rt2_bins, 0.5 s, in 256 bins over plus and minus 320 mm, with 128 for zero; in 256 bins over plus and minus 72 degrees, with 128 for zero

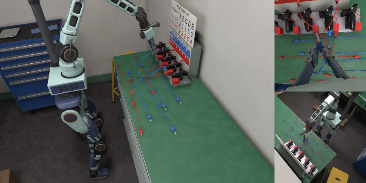R 592 79 1074, 33 8 -94, 23 -97 0, 14. Base. Camera 218 -1159 1772, 14 76 -64, 97 -23 -6

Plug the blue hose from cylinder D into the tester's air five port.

0 173 105 126 128 128 108 254 128 128 128
